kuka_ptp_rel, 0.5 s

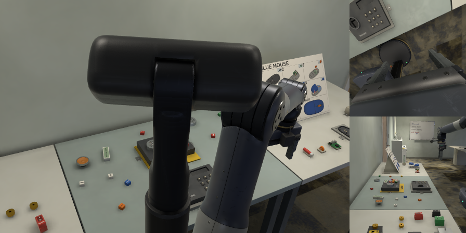R joints 54 19 85 0 76 -54, 299 -326 236, 0 0 -100, 0 -100 0, 110. Torso joints 499. Base. Camera -310 258 869, 78 -33 -54, -36 -93 5

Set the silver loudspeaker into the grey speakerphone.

SET_base({forward 62.5, left -102.5, turn_left 3.05})
